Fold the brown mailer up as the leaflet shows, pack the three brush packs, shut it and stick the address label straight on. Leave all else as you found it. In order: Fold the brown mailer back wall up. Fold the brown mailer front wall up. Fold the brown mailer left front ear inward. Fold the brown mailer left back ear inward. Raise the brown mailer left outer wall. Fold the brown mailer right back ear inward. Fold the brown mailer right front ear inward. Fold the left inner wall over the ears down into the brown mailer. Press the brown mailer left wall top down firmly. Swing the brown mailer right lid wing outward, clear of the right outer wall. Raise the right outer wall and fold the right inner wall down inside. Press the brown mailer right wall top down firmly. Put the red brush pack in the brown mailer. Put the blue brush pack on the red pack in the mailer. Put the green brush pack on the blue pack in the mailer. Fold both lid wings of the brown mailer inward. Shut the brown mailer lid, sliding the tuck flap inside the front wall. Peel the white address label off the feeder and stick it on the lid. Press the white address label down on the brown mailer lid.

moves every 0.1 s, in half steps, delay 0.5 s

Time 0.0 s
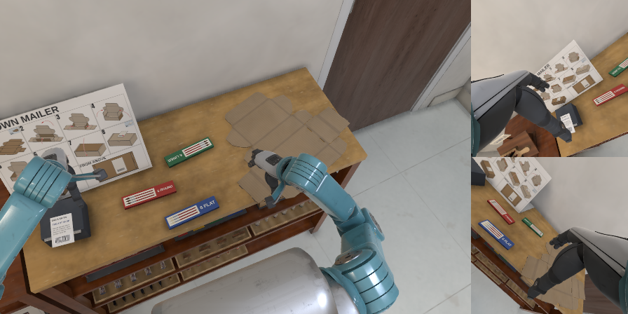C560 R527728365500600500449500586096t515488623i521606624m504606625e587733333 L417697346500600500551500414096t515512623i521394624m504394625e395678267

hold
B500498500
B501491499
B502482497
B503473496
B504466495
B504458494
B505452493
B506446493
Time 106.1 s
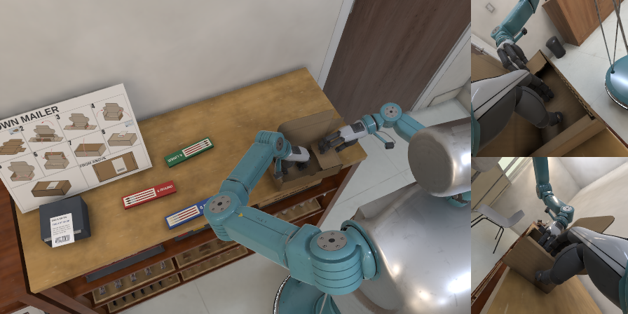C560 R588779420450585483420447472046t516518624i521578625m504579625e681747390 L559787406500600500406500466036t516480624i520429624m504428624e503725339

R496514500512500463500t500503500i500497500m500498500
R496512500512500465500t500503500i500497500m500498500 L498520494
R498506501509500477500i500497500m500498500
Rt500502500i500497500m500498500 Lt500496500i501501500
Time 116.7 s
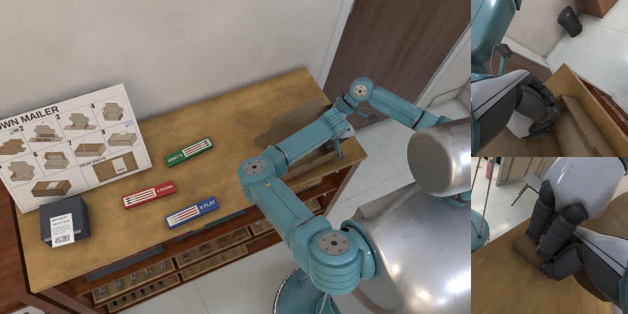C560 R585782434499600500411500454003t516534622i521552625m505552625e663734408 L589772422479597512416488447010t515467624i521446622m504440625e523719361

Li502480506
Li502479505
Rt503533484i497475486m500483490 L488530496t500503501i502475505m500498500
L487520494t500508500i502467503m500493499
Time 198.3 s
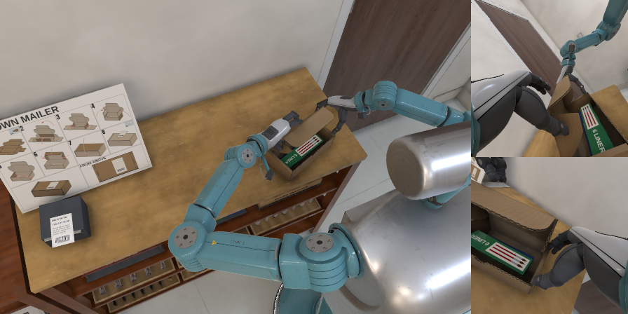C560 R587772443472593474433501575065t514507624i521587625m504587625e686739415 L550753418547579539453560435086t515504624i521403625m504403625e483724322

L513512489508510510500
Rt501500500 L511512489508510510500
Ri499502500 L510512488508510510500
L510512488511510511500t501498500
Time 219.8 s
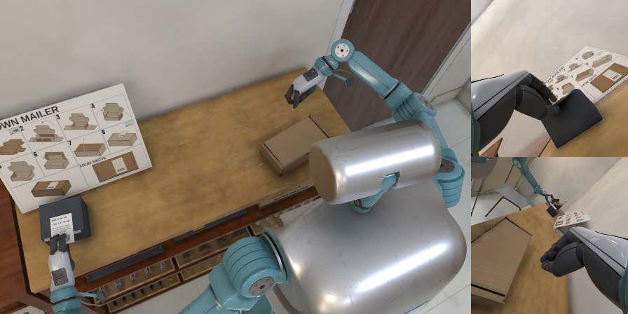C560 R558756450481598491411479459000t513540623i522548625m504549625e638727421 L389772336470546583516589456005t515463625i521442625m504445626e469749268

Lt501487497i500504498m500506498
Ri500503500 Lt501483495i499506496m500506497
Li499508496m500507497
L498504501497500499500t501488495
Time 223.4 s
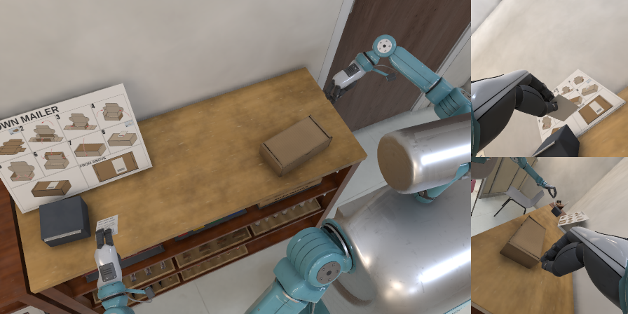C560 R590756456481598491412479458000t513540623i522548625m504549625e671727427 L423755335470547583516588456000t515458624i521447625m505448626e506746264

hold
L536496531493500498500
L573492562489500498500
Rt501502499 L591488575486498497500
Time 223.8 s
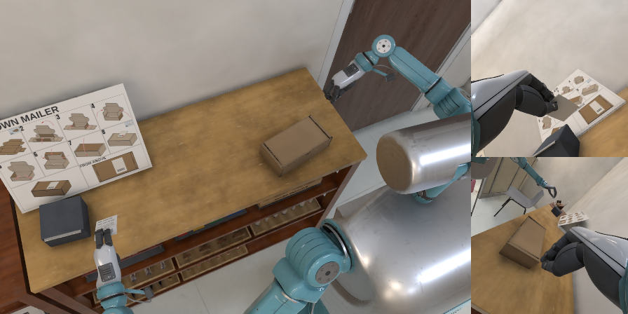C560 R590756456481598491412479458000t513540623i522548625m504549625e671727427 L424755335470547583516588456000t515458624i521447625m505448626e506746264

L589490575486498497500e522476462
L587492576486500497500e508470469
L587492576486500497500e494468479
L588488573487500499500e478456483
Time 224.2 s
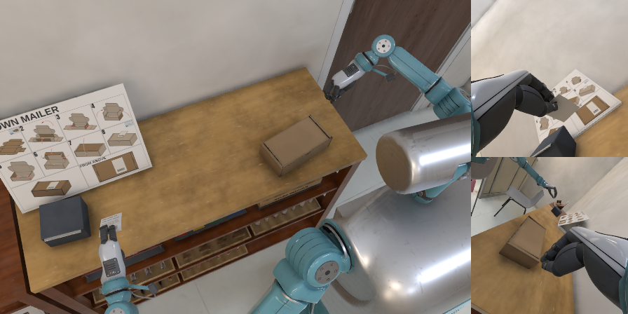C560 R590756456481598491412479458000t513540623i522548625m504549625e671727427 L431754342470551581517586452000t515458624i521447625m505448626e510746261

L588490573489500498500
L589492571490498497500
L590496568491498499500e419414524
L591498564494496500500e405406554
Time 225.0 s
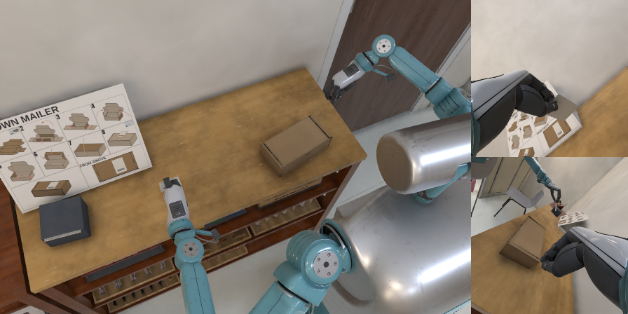C560 R590756456481598491412479458000t513540623i522548625m504549625e671727427 L469751373471567569521574437000t515458624i521447624m505448626e499724255

L598506555504492505500e466504697
L603510551508492503500e496550681
L604510548510490503500e525584660
L606510547510490505500e548606638
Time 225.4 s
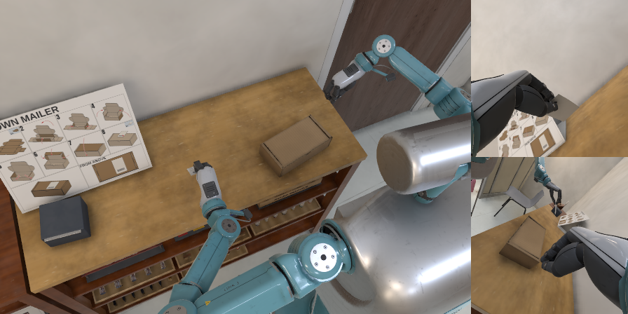C560 R590756456481598491412479458000t513540623i522548625m504549625e671727427 L490751386468567567523574437000t515458624i521447625m505448626e478705282

Ri500502500 L607512545511490506500e568616615
L606514543512490504500e585620594
L607512545512492504500e598614572
L607512545513492506500e609606555
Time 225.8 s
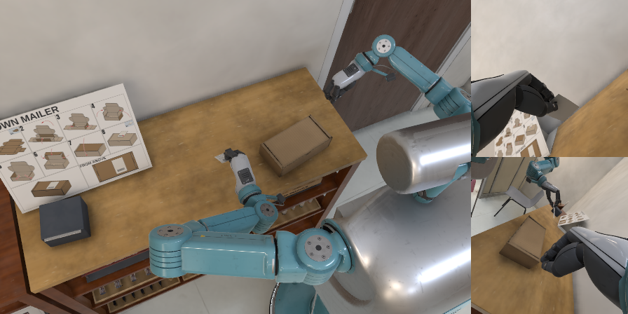C560 R590756456481598491412479458000t513540623i522548625m504549625e671727427 L511753397462563568525578442000t515458624i521447625m505448626e475713320

Ri501502500 L607512545513492506500e618596540
L607512545512492504500e625586525
L607512545512492504500e632574514
L606512543515492505500e635562506
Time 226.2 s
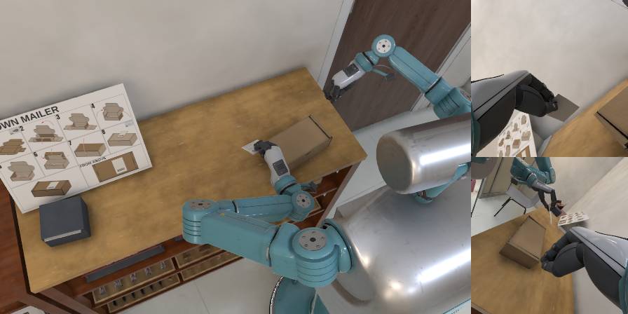C560 R590756456481598491412479458000t513540623i521548625m504549625e671727427 L534755407455556570526583451000t515458624i521447625m505448626e493738342

L599510541513494506500e629546500
L564506527508498503500e582524496
hold
hold
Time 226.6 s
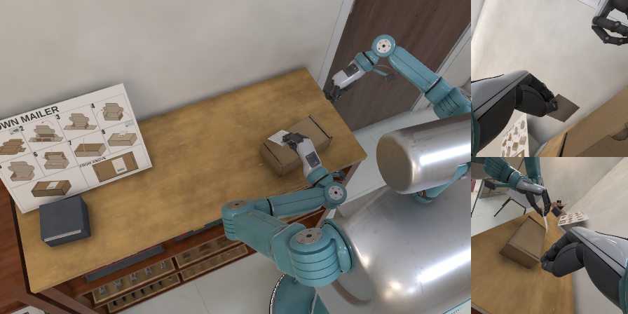C560 R590756456481598491412479458000t513539623i522548625m504549625e671727427 L556758417448548571527588460000t515458624i521447625m505448626e520757348

hold
hold
L500500500500500500500
R485504489 L500504500499502503500
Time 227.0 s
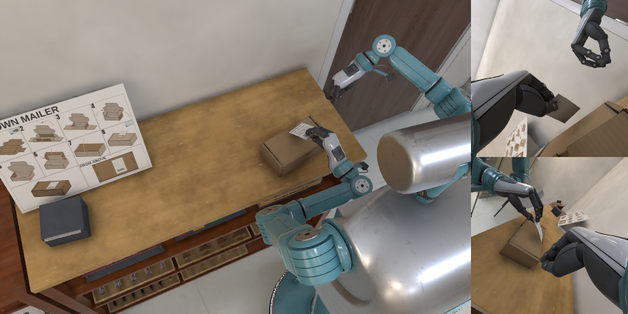C560 R591756456481598491412479458000t513539623i522548625m504549625e671727427 L570759423444543571526590467000t515458624i521447625m505448626e538763348

R456510470 L501510502496504506500e495506491
R436514456 L499516503493506509500e494510485
R430514452 L498522501495506508500e495510481
R430514452 L500528500498504505500e498508484
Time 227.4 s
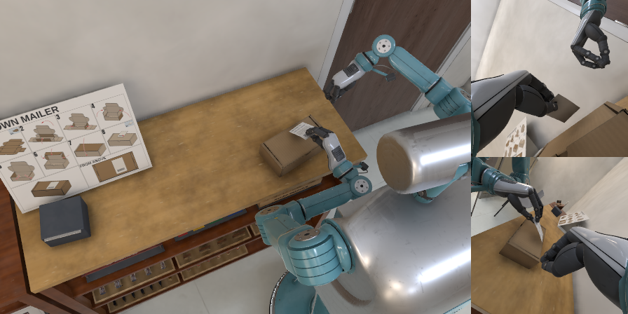C560 R591756456481598491412479458000t513539623i522548625m504549625e671727427 L570759423444542571526591467000t515458624i521447625m505448626e537763348

R433518453 L500534500499502503500
R436526456 L500534500
R439538457 L500530500
R454542468 L500520500
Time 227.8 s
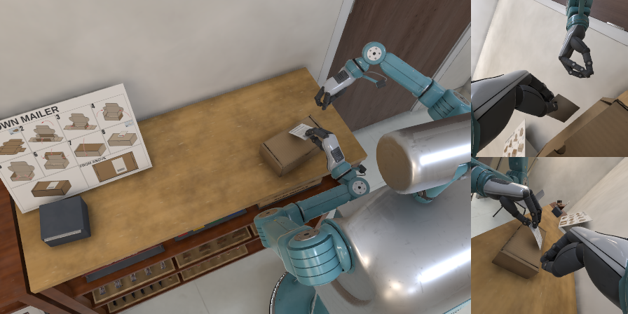C560 R581758449481598491412479458000t513539623i522548625m504549625e667729427 L570761423444542572521590463000t515458624i521447625m505448626e537764346

R479538484 L500510500
R497532497
R502532499
R500526500
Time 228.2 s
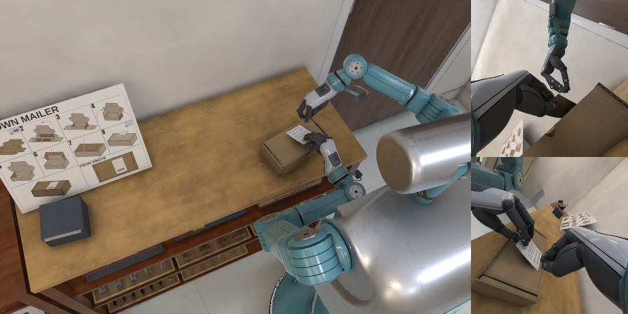C560 R565765438481598491412479458000t513539623i522548625m504549625e657733425 L570769423445542572518591462000t515458624i521447625m505448626e537766343

Rt501509498i500498499m501498499
R504510494t503522490i498489494m501493496
R510498486t505534480i498480487m501488493
R513496478t506534478i497481487m501487492
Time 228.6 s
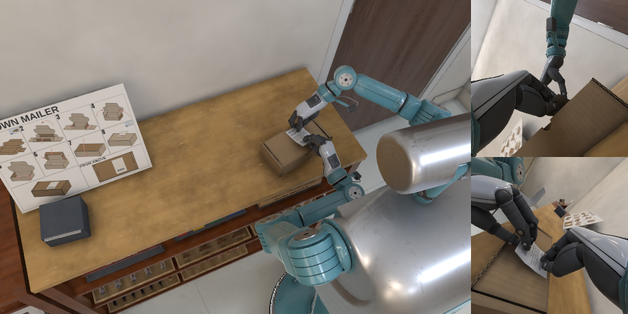C560 R562772436481598491412479458000t513540623i522548625m504549625e655737424 L570770423445542572518591462000t515458624i521447624m505448626e537766343

R514504480t506532480
R511516485i499483489m501487492
R510528488t508531482
R510532488
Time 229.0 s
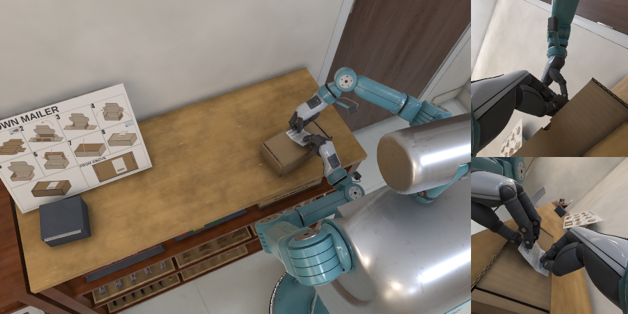C560 R563772435481598491412479458000t513545621i522544623m504549625e656737423 L570770423445542572518590462000t515458624i521447625m505448626e537766343

Ri499482490
hold
Rt507525486i500486492m501488494
Rt505518490i501491495m501491496
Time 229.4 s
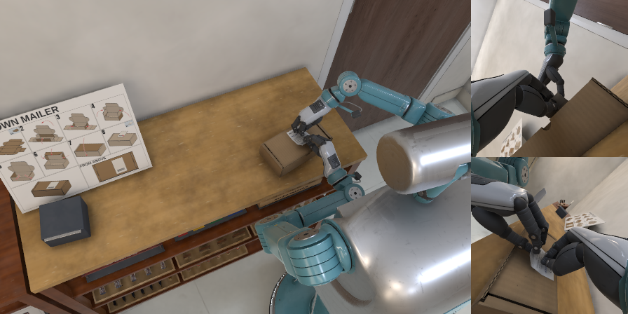C560 R565772432480598492412478458000t511547620i520543622m504550625e660739423 L570771423445542572519590461000t515459624i521447625m505448626e537766342

Rt503511494i502496498m499494498 Lt501493498i500503499m500502499
Rt503504498i504500501m497496500 Lt500499500i500499500m500499500
Rt504496501i505506503m499499501 Lt500501500
Rt502495501i502507503m500501501 Li500498500m500498500
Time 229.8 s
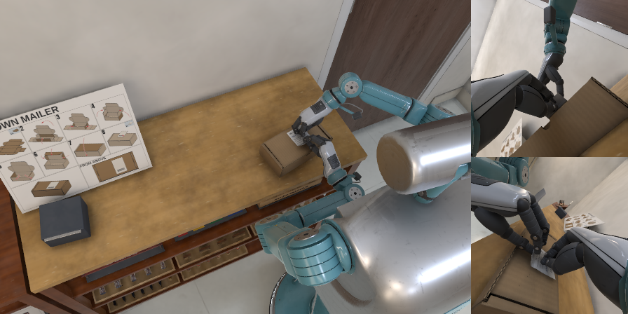C560 R565772432479597492412478459000t512548621i520543622m505551625e661739422 L570771423445542572519590461000t515460624i521447624m505448626e537766342

Rt501496501i502508503m500501502 Lt500501499i500498500m500498500
Lt500501499i500497500m500497500
Rt501497501 Lt500504499i500494500m500493500
Ri503508503 Lt500504499
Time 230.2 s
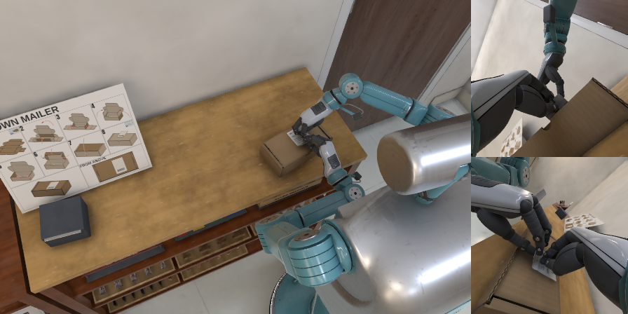C560 R565772431479597492412478458000t512546621i522543623m503551625e661739422 L570770423445542572519591462001t515463625i521446625m504447626e537766343

Lt500504500i500497501
Rt501496501 Lt500503500i500499501
Rt500496500m499501502
Ri503508503
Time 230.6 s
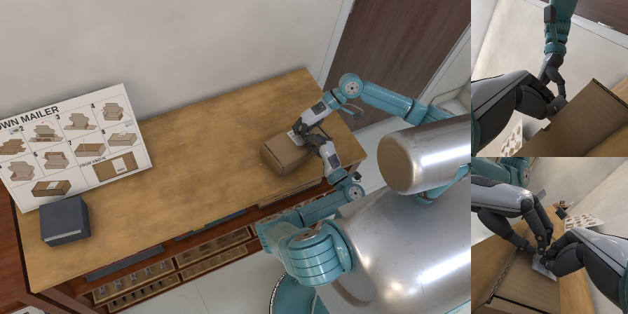C560 R566772431479597492412478458000t511544620i522544623m503551625e661739422 L570770423445542572518591462007t515465625i521443624m504444626e537766343

Rm499502502
hold
Lt499503501
L502502499t499504501
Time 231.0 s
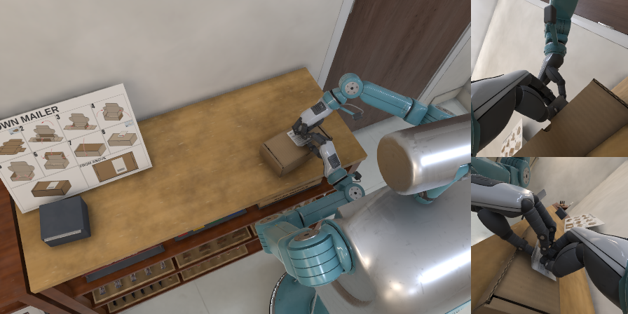C560 R565772431479597492412478458000t512544620i522544623m503551625e661739422 L570770423445542572519591462012t515467624i521440625m504439626e537766343

Rm500502502 L504500494
L507498491e508508486
L508496488e512512480
Rm500501502 L510496488e511510483
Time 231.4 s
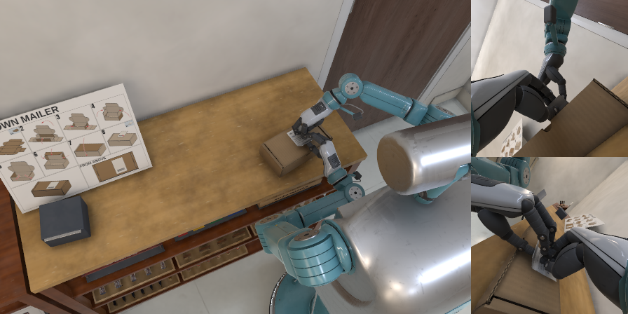C560 R565772431479597492412478458000t511543620i523544623m503551625e661739422 L570770423445542572519591462012t515466624i521440625m504439626e537766343

L513496484t498499499
L514494482t498497499
L517494478
L517494478t498495498
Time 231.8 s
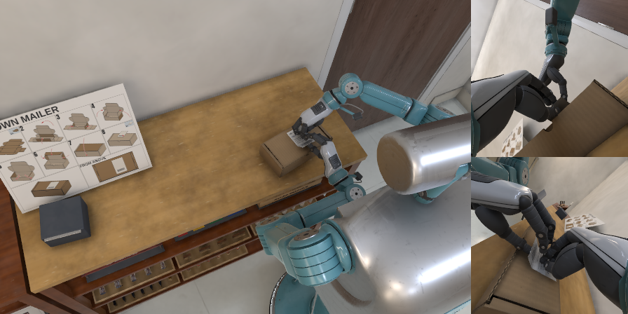C560 R565772431479597492412478458000t511542620i523545623m503551625e661739422 L571769422444542572519590462016t516470625i521440625m504439626e539768341

L519492478t498493498
L518492480t498493497e513508484
Ri500503501 Lt498491497
Rt502514495i498493497m500498499
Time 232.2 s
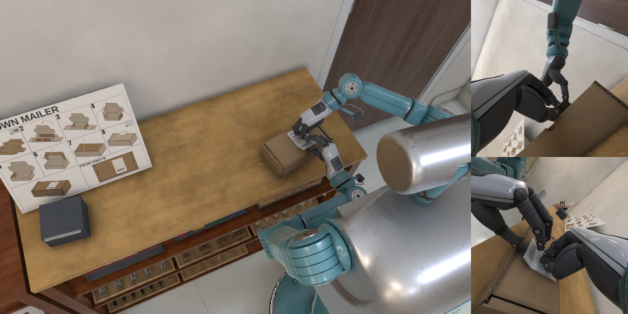C560 R566772430479597491412478458000t512542620i523546624m503550624e661739422 L572769420444541572518591462018t516472626i521440625m504439626e539769339

Rt504528487i497483491m501493496 Lt499494499
Rt506535481i496478487m501489494 Lt501501501
Rt506531483i497478487
Ri500478487
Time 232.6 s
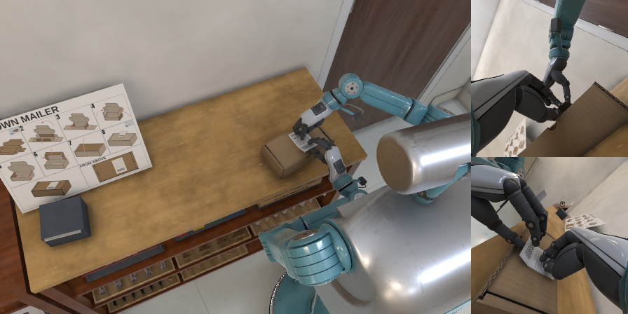C560 R566772430479597491412478458000t512541620i524549625m504549624e661739422 L573769417444541572518591462017t515471625i521440625m504439626e541770337

L496502506
Rt507530483
hold
Rt506524487i499483491m497489495 L499502503
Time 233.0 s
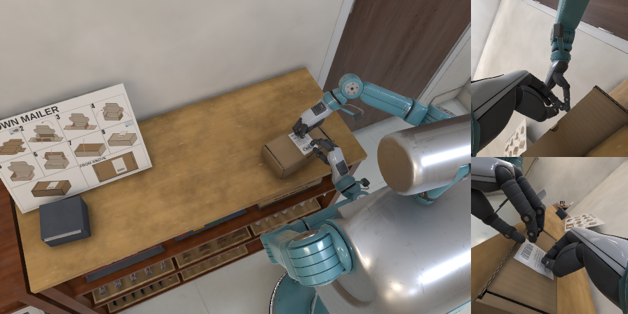C560 R566773431479597492412478458000t512547619i519546623m507551624e661739422 L575768416445542572518591462012t515466624i521440625m504439626e541770337

Rt505517491i500488494m496492497
Rt504510495i501493497m497495499
R504522499t504502498i503499500m499498501 L488496496t500506500i500494500m500495499
R507510495498502494500t504495501i505505503m500501503e510496503 L468484484499504498500t500511500i500489500m500489499
